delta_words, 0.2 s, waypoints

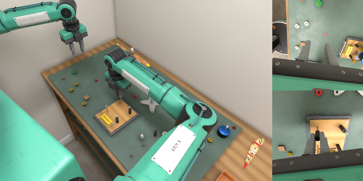R -70 668 577, 0 100 0, 78 0 -62, 11. L -272 552 750, 0 100 0, 73 0 68, 35. Base. Camera 769, 1 74 67, 100 -1 0

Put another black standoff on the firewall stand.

R down 3 close 11 L right 0 B500500500
